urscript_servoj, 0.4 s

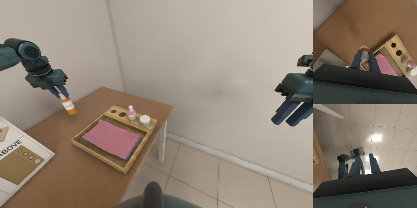R joints 131 80 -102 121 -69 110 -126, 321 -351 285, 0 1 -100, -18 -98 -1, 26. L joints 105 58 -99 75 90 -84 28, 567 422 217, 24 5 -97, 19 -98 0, 21. Torso joints 342. Base. Camera 116 -2 503, 79 -2 -61, -2 -100 0
servoj([2.2867, 1.4038, -1.7829, 2.1092, -1.1991, 1.9229, -2.2031]) # right
rq_move(195) # right
servoj([1.8401, 1.0084, -1.7193, 1.3104, 1.5721, -1.4660, 0.4935]) # left
rq_move(206) # left
set_torso([0.342])
set_base([0.000, 0.000, 0.0000])

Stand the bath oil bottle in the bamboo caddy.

servoj([2.2850, 1.4067, -1.7841, 2.1120, -1.2013, 1.9205, -2.2038]) # right
servoj([1.7970, 0.8335, -1.7355, 1.3604, 1.5429, -1.4303, 0.7801]) # left
rq_move(255) # left
set_torso([0.343])
set_base([0.000, 0.000, 0.0001])
